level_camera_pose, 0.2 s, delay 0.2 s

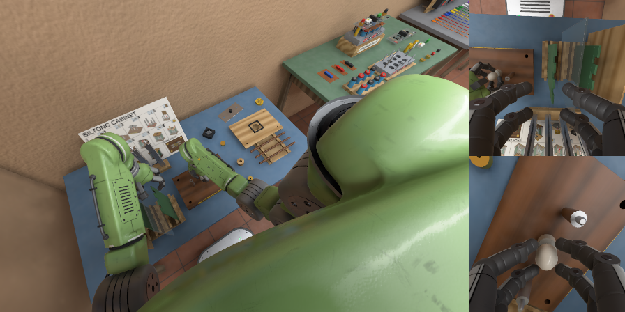R -159 853 348, 0 100 0, 91 0 -42, 20, tips 18 -18 147, 18 18 147, -18 18 147, -18 -18 147. L -295 621 208, 0 100 0, -83 0 -55, 36, tips 18 26 146, 18 -26 146, -18 -26 146, -18 26 146. Base. Camera 1675, 0 88 47, 100 0 0
R460713337500600500591500458020t500500500i500500500m500500500r500500500 L426655302500600500417500445036t500500500i500500500m500500500r500500500 B500500500

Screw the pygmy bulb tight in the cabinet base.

R460713337501600500589499545020 L426655302499600500417500445036
